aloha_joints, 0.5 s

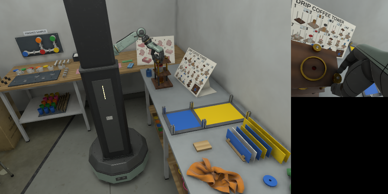R joints 82 -3 117 -22 -84 34, 86 -456 258, 0 0 -100, -49 -87 0, 18, tips 19 30 149, 20 82 150, 8 53 89, -14 48 79. Torso joints 837. Base. Camera -1389 -131 885, 83 -11 -54, -18 -98 -7
[1.424, -0.052, 2.042, -0.383, -1.465, 0.596, 0.16, 0.019, 0.030, 0.149, 0.020, 0.082, 0.150, 0.008, 0.053, 0.089, -0.014, 0.048, 0.079, 0.837, 0.000, 0.000, 0.000]

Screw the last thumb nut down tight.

[1.424, -0.052, 2.042, -0.384, -1.465, 0.598, 0.07, 0.020, 0.039, 0.148, 0.021, 0.073, 0.149, 0.008, 0.052, 0.089, -0.014, 0.049, 0.079, 0.837, 0.000, 0.000, 0.000]
